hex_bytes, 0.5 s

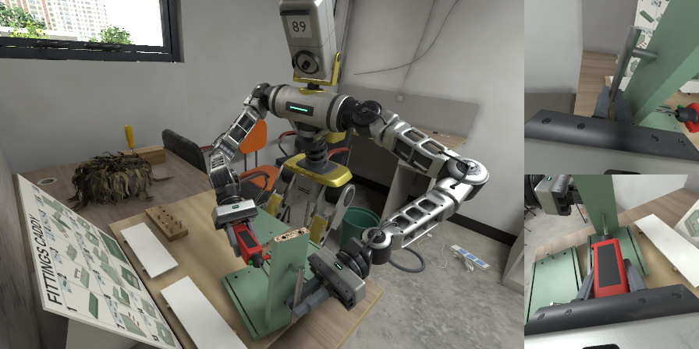R -10 449 506, 40 54 -74, -88 -1 -48, 42. L 90 425 331, -82 34 -46, -49 0 87, 11. Base. Camera 533, 3 43 90, 100 -6 0

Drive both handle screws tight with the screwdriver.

7AF8097777FA8057DFB5D7FF7AF802800800800FFF800800800
